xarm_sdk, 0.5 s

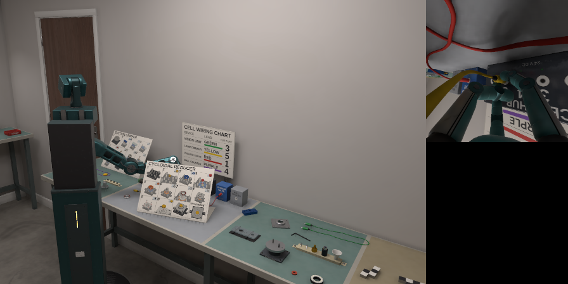R 104 -692 912, 6 -77 -64, 93 -20 32, 16, tips 0 22 125, 14 8 156, -10 6 153. Base. Camera -1897 -432 1805, 95 -16 -28, -16 -99 3
arm.set_servo_cartesian([104.0, -692.0, 911.9, 153.1, 44.3, 58.4])
arm.set_gripper_position(93)
arm.move_thumb(0.0, 22.0, 124.6)
arm.move_index(13.7, 7.9, 156.1)
arm.move_middle(-9.8, 5.7, 153.4)
base.move(0.0, 0.0, 0.0)

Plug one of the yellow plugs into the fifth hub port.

arm.set_servo_cartesian([106.9, -693.8, 911.6, 153.0, 44.4, 58.4])
arm.set_gripper_position(183)
arm.move_thumb(0.0, 21.6, 124.5)
arm.move_index(23.7, 13.6, 155.8)
arm.move_middle(-20.4, 11.8, 152.6)
base.move(0.0, 0.0, 0.1)
